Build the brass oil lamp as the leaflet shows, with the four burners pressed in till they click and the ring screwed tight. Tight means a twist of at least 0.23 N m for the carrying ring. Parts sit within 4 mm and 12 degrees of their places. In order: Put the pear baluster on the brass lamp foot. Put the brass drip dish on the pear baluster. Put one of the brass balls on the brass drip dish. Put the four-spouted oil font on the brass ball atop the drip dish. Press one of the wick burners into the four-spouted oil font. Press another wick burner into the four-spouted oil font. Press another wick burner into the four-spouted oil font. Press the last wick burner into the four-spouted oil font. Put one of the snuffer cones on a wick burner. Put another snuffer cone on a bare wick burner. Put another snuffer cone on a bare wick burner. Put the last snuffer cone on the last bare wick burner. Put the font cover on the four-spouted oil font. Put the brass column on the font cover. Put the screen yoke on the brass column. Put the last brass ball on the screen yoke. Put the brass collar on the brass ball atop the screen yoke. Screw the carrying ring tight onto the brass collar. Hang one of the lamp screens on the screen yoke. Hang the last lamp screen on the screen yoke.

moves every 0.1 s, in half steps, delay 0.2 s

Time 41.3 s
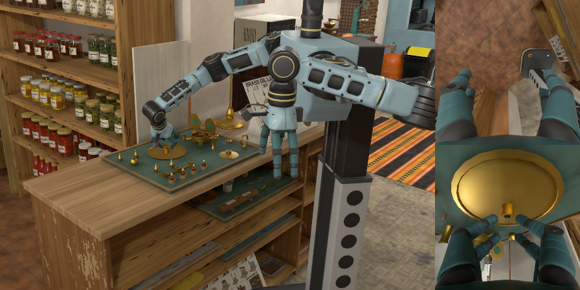C522 R448675691515579560403500524024t519479629i519519629m481518629r481482629e500595690 L532604487500600500485500599112t519566631i519434631m481434631r481566631e605569482

Rt500493503i500510504
R502500502t500497500i500505501
Ri500502500r500498501
hold
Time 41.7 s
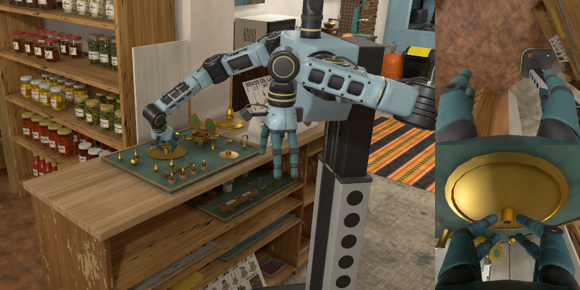C522 R449677692514579560403500524032t519476632i519524631m481523631r481477631e500596690 L532604487500600500485500599112t519566631i519434631m481434631r481566631e605569482

Ri500499500
Rt500501500
R502500504
hold
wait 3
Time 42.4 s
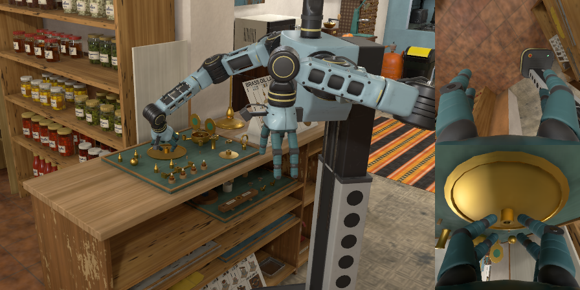C522 R449677692514579560403500524031t519476631i519524631m481524631r481476631e500596690 L532604487500600500485500599112t519566631i519434631m481434631r481566631e605569482

Rt500511500i500488500m500488500r500513500
hold
Rt500506500i500495499m500494499r500506499
Rt500507497i500488495m500489495r500511495
Rt500518491i500471484m500475486r500525485
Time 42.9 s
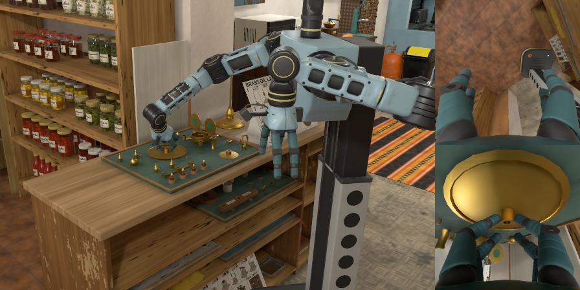C522 R449677692514579560403500524018t519483631i519517632m481516631r481484632e500596690 L532604487500600500485500599112t519566631i519434631m481434631r481566631e605569482

Rt500527484i500460472m500465475r500536474
Ri500460472m500473480r500528479
Rt499527485i500459471m500472479r500528479
hold
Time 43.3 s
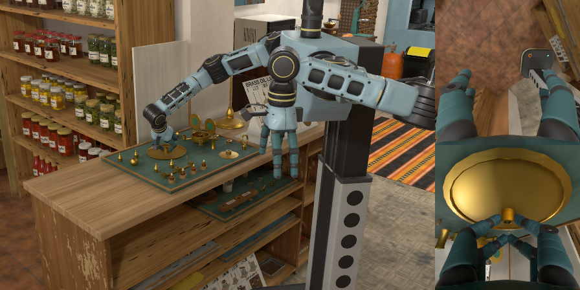C522 R449677692515579560403500524014t519485630i519516631m481505626r481495626e500596690 L532604487500600500485500599112t519566631i519434631m481434631r481566631e605569482

Rm500472480
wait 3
R502494500
R502492500
R502486500
R502480500
R502474500
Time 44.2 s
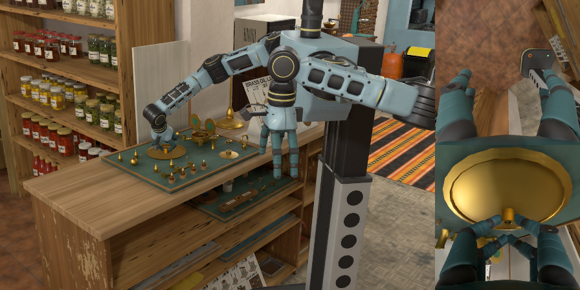C522 R449677692514579560403500524014t518485629i519516631m481505626r481495626e500596690 L532604487500600500485500599112t519566631i519434631m481434631r481566631e605569482

R502468500
R502464500e497478512
R502460500
R502456500
